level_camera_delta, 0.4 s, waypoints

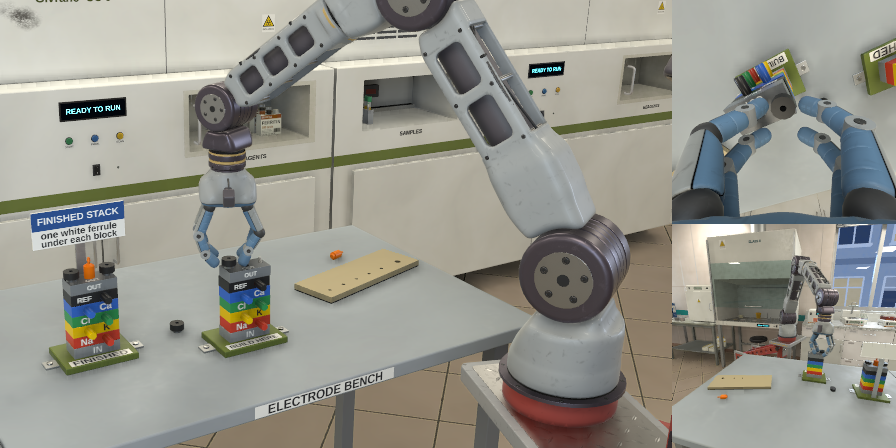R -161 543 1425, 0 100 0, -99 1 -16, 29, tips 18 -23 147, 18 23 147, -18 23 146, -18 -22 146. Base. Camera 699, 1 32 95, 100 -3 0

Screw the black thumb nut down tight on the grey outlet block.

R487500491500395500499t500500500i500500500m500500500r500500500
